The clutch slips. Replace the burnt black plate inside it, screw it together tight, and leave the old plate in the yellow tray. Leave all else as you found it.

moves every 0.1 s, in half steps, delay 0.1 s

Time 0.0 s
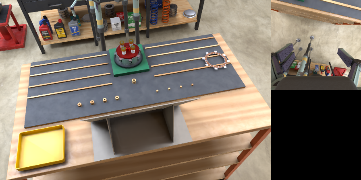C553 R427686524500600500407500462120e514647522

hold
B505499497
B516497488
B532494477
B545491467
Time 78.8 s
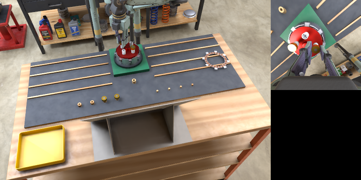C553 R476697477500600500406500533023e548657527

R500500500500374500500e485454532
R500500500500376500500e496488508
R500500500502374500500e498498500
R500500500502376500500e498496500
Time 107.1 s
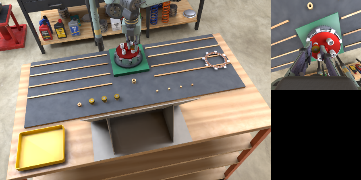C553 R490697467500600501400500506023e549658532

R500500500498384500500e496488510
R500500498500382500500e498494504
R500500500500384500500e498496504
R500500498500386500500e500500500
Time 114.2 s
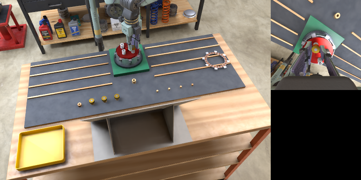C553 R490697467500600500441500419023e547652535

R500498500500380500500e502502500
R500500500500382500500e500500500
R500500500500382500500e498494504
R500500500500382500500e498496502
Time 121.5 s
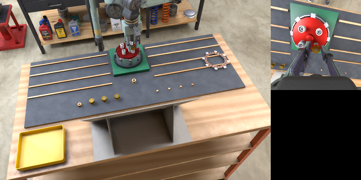C553 R490697467500600500599500514030e550661530

R500500500500626500500e498496502
R500500500500624500500e498494502
R500500500500624500500e500502498
R500500500500622500500e500502498
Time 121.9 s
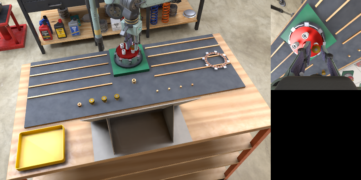C553 R490697467500600500573500431030e550661530

R500500500500624500500e498496502
R500500500500622500500e500498502
R500500500500626500500e502502500
R500500500500626500500e502506496
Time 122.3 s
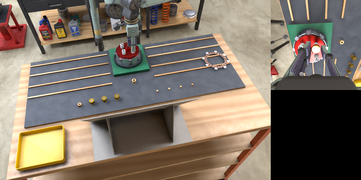C553 R490697467500600500503500400030e550661530

R500500500500622500500e500500500
R500500500500622500500e500496504
R500500500500626500500e500500500
R500500500500622500500e502504498
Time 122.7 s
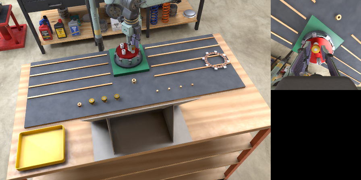C553 R490697467500600500417500444030e550661530

R500500500500622500500e500500500
R500500500500622500500e500498502
R500500500500616500482e502512492
R500500500500580500500
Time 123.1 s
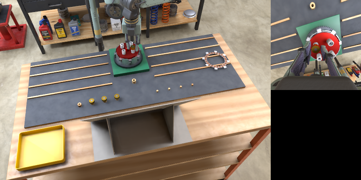C553 R490697467500600500404500527029e550662529

R500500500500532500500
R500500500500464500500
R500500500500408500500e485444534
R500500500500382500500
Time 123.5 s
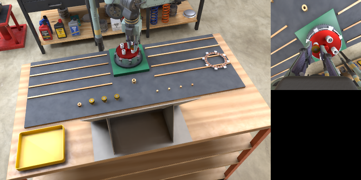C553 R490697467500600500401500512023e549659531

R500500500500376500500e481444534
R500500500500376500500e490474514
R500500500500376500500e498496502
R500500500500376500500e498496500
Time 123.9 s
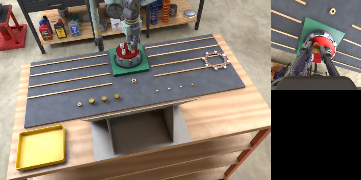C553 R490697467500600500429500430022e547652536

R500500500500376500500e498496500
R500500500500374500500e500500498
R500500500502376500500e500504494
R500500500500378500500e496494502
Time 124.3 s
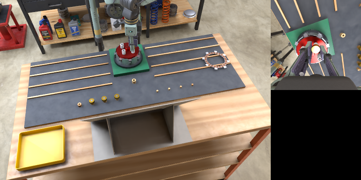C553 R490697467500600500509500400022e547652535

R500500500500376500500e496492504
R500500500500374500500e500498500
R500500500500374500500e502506496
R500500500500378500500e502506496
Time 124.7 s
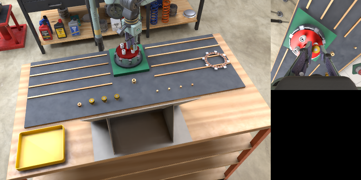C553 R490697467500600500583500445022e547651536

R500500500500374500500e502506496
R500500500500376500500e498494504
R500500500500376500500e498492506
R500500500500376500500e500498502
